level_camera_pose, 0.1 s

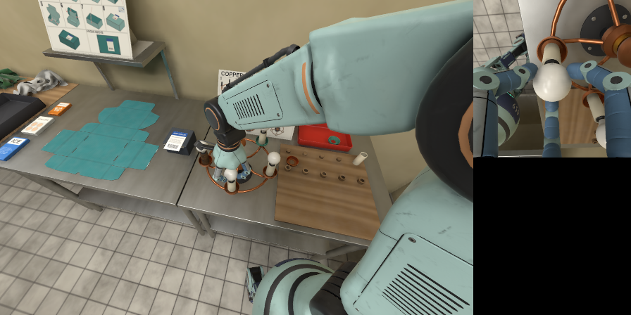R -19 486 288, 0 100 0, 71 0 70, 38, tips 0 -27 147, 23 14 146, -23 13 146. Base. Head -4 54. Camera 1547, 0 81 59, 100 0 0
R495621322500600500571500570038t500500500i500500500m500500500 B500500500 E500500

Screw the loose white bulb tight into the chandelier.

R495621322501600499596499529023t500517493i482489491m518488491
